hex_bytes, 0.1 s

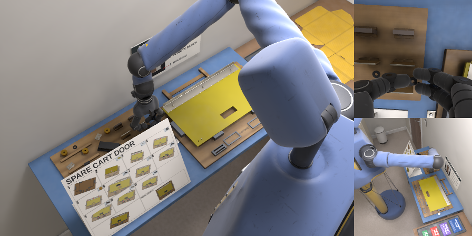R -116 1378 949, 1 100 0, 79 -1 61, 6, tips 0 -16 159, 15 9 159, -15 15 161. Base. Camera 1402, 0 81 58, 100 -1 0

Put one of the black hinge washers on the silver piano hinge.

800800800800800800FFF800800800800800800800800800800800800
